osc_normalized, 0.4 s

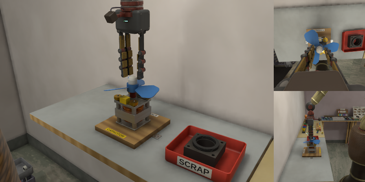R 582 165 196, 0 0 -100, 23 -97 0, 40. Camera 171 -415 422, 54 75 -38, 80 -59 -1

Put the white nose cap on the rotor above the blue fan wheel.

[-0.197, -0.046, 0.399, 0.000, 0.000, 0.000, -0.04]
